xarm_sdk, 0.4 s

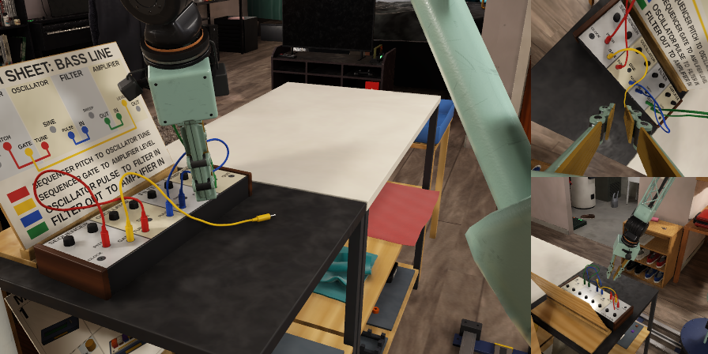R 591 539 956, 33 11 -94, 76 56 33, 25. Camera -61 94 1298, 82 42 -40, 45 -90 -2
arm.set_servo_cartesian([590.8, 539.4, 956.0, 160.4, 5.6, 124.2])
arm.set_gripper_position(119)

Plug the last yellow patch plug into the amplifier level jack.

arm.set_servo_cartesian([685.8, 521.7, 934.3, 169.8, 29.0, 134.2])
